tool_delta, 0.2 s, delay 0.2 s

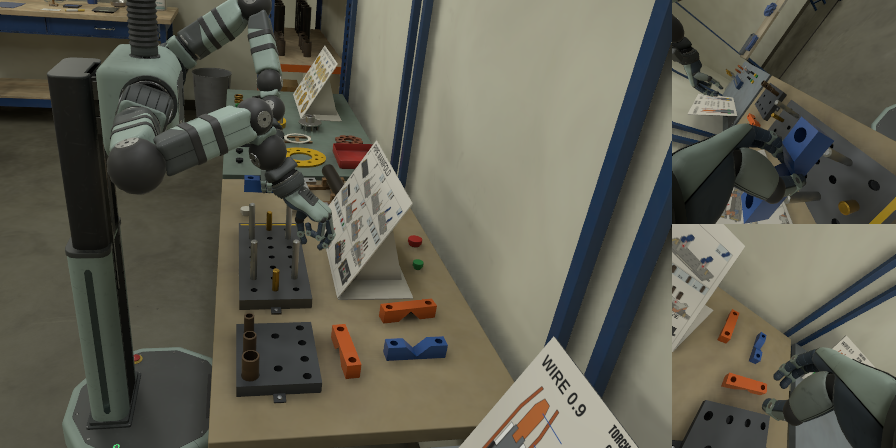R 0 558 989, 0 100 1, 96 0 -28, 24, tips 12 21 105, 20 57 105, 5 57 106, -8 34 56. L -133 622 1380, 0 100 7, -13 -7 99, 24, tips 13 -21 104, 19 -58 105, 6 -58 105, -8 -36 47. Base. Camera 808, 4 46 89, 100 -8 0

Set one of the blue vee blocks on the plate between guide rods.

R500500500500500500501t500500500i500500500m500500500r500500499 L499495516500500500485t502473490i499515496m499515494r500500500 B500500500
